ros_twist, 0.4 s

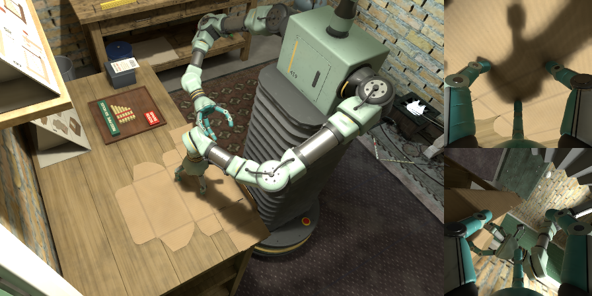R 350 -112 926, 2 96 -28, 1 28 96, 101, tips 0 -57 147, 51 30 147, -51 30 147. L 489 -22 817, -1 -1 -100, 2 100 -1, 103, tips 0 60 146, 52 -30 147, -51 -29 147. Base. Camera 791 547 1860, -36 -49 -79, -86 51 7

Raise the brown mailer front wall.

right_twist: {linear: {x: 0.059, y: 0.008, z: -0.034}, angular: {x: -0.12, y: 0.01, z: 0.00}}
right_gripper: {position: 0.101}
right_thumb: {thumb_x: 0.000, thumb_y: -0.005, thumb_z: -0.001}
right_index: {index_x: 0.000, index_y: 0.000, index_z: 0.000}
right_middle: {middle_x: 0.000, middle_y: 0.000, middle_z: 0.000}
left_twist: {linear: {x: 0.000, y: 0.000, z: 0.000}, angular: {x: 0.00, y: 0.00, z: 0.00}}
left_gripper: {position: 0.107}
left_thumb: {thumb_x: 0.000, thumb_y: 0.000, thumb_z: 0.000}
left_index: {index_x: 0.000, index_y: -0.003, index_z: 0.001}
left_middle: {middle_x: 0.000, middle_y: 0.000, middle_z: 0.000}
cmd_vel: {linear: {x: 0.000, y: 0.000}, angular: {z: 0.000}}
